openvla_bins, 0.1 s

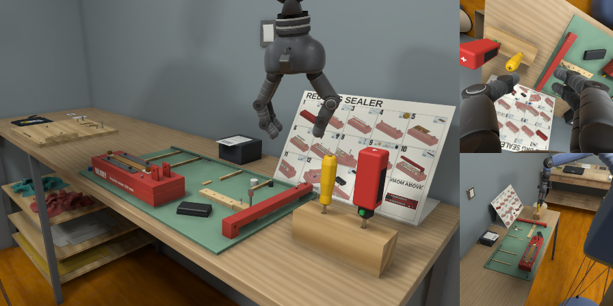R 132 -52 682, 11 90 43, -91 -8 40, 63, tips 0 -44 176, 15 42 178, -15 43 178. Camera 406, 0 -95 -30

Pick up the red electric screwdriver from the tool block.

143 127 117 130 137 131 107 128 128 128 128 128 128 128 128 128
